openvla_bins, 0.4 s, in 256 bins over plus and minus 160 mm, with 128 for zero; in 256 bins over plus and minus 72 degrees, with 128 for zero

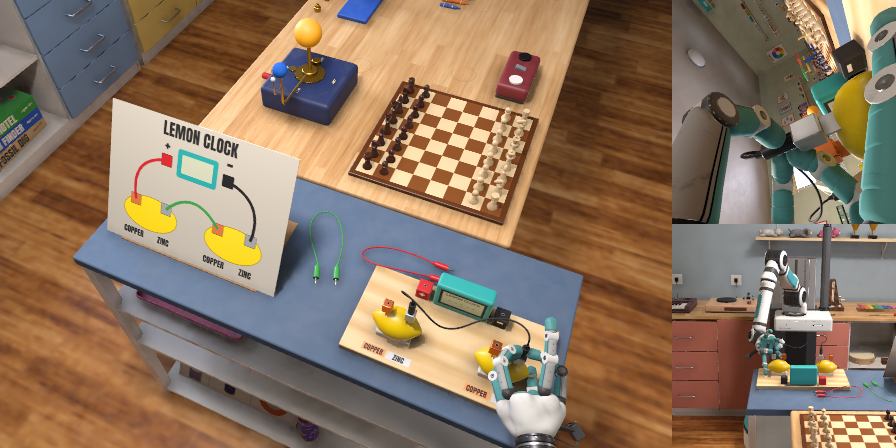R 316 211 954, 7 -80 59, -99 0 12, 9, tips 0 -12 131, 95 -31 143, 3 11 132, -9 10 132, -89 -29 145. Base. Camera 1008, 0 -61 -79

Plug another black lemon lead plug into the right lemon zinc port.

128 127 125 128 128 128 17 128 123 131 128 128 128 128 132 131 124 132 131 128 128 128 128 128 128
